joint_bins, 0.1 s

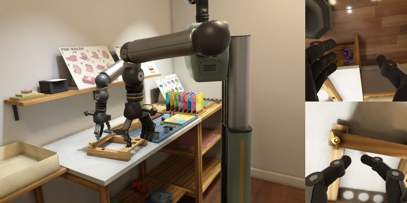R joints 84 -5 -117 54 -64 -1 -110, 632 0 101, 18 -8 -98, -14 -99 6, 15, tips 0 -17 145, 23 102 129, 0 15 147, -23 102 129. L joints 108 85 -113 122 -84 -2 -7, 375 435 236, 0 0 -100, 70 71 0, 66, tips 0 43 145, 23 -41 147, 0 -41 147, -23 -41 147. Torso joints 855. Base. Camera 291 1284 560, 3 -98 -21, -100 -1 -6

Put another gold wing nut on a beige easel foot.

126 145 135 152 124 115 159 31 128 128 128 128 128 128 128 128 128 128 128 128 128 128 128 128 128 128 127 133 128 128 128 128 128 128 128 128 128 128 128 128 128 128 128 128
